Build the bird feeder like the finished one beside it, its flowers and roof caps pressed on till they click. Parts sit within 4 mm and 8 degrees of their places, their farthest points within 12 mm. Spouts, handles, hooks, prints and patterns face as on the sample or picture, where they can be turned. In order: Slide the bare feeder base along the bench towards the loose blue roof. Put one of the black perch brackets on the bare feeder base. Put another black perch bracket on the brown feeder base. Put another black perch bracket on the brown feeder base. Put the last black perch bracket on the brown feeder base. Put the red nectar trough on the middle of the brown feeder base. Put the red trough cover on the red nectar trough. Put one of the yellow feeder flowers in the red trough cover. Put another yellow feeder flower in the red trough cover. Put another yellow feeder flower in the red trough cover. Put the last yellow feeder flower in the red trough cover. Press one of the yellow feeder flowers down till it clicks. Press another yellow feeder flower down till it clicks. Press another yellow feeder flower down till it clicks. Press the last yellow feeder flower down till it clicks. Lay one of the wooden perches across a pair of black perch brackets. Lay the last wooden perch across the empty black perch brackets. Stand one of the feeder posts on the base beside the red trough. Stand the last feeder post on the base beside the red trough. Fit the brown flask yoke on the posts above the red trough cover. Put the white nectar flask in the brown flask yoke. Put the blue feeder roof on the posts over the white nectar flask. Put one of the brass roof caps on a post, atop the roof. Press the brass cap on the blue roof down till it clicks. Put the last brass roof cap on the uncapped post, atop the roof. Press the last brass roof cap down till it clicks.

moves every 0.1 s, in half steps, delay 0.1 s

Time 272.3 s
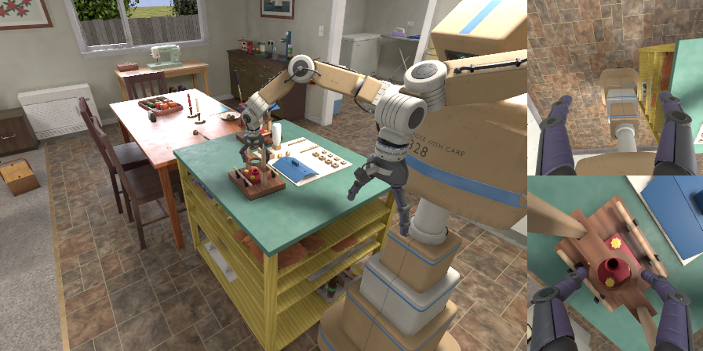C532 R488664539503599516599499485082t500450646i500548646e535560522 L562609380500600500447500585126t500575646i500426647e623530372

R503458499
R503468499
R504486500
hold
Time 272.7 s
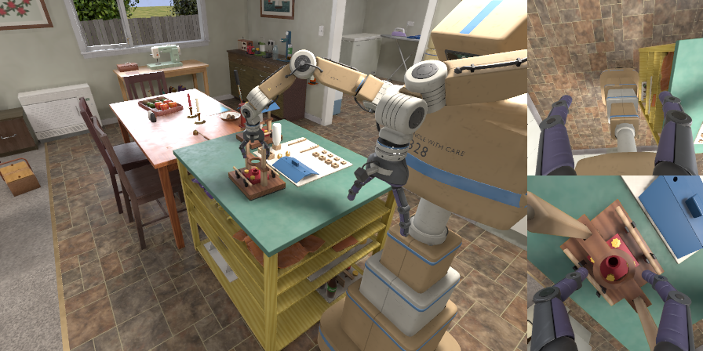C532 R488658539503599516599499485081t500451646i500548646e536556522 L562609380500600500447500585126t500575646i500426647e623530372

hold
R520490510502496501500t500505500i500495500
R536484523504492500500
R551480540508486501500i500495500
R560480556511482500500t500502500i500495500
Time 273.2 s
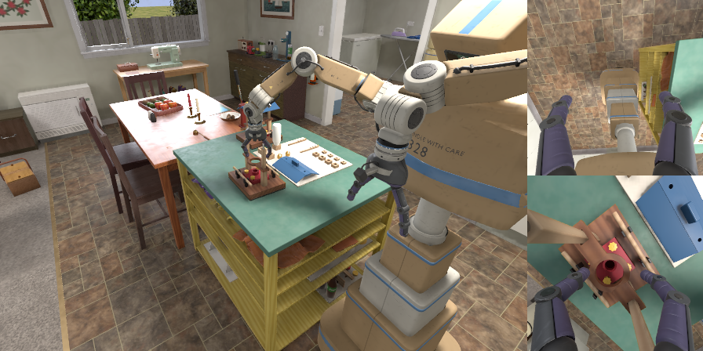C532 R491657542503598518599499488074t500455646i500545646e538554524 L562610380500600500447500585126t500575646i500426647e623530372

R562482572511478500500t500500501i500499500
R559486586512476498500t500507500i500489499
R547492594513476499500t500503500i500499500
R535498596513476501500t500507499i500489499
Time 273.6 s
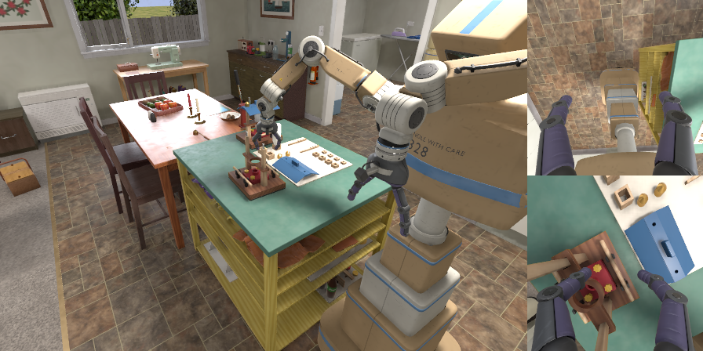C532 R503654556499597525600500503066t500458646i500540646e546547533 L562609380500600500447500585126t500575646i500426647e623530372

R526500598514476503500t500499500i500503501
R522500601514476503500t500498500
R522498603514476503500
R523494604514476503500i500503500
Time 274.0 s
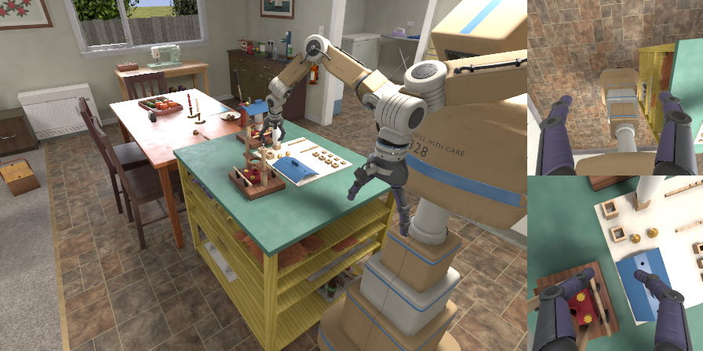C532 R508655577493594533598500521061t500460646i500538647e551547540 L562609380500600500447500585126t500575646i500426647e623531372

R529490602511476504500
R531486601513476505500
R536482598513476505500
R540478593512476507500
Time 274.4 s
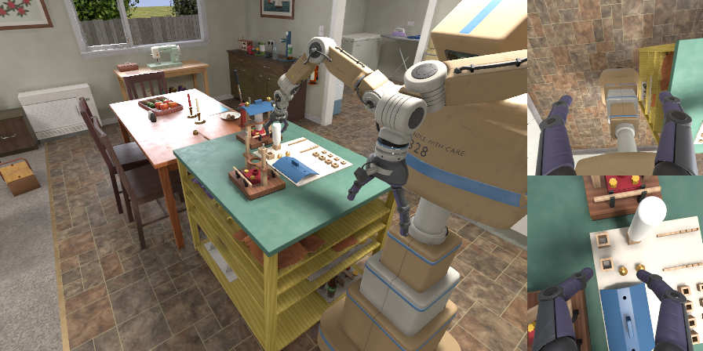C532 R513653599484591539593500538065t500459646i500540647e556548547 L562609380500600500447500585126t500575646i500426647e623531372

R539478580510478506500
R534482561507484505500
R522490543506490502500
R511498526
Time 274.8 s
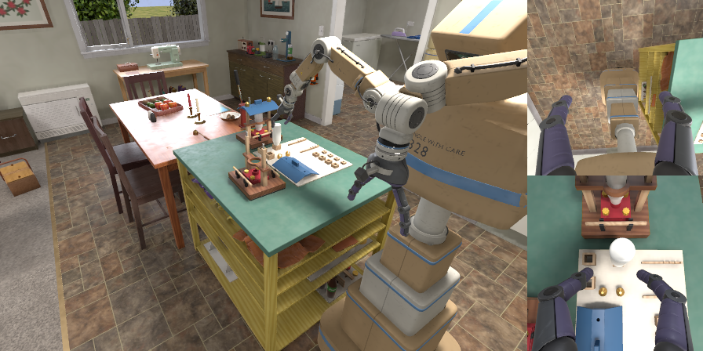C532 R520650616475587542586500551065t500459646i500541647e562549552 L562609380500600500447500585126t500575646i500426647e623531372

R504502510502498501500
R502502505
hold
hold
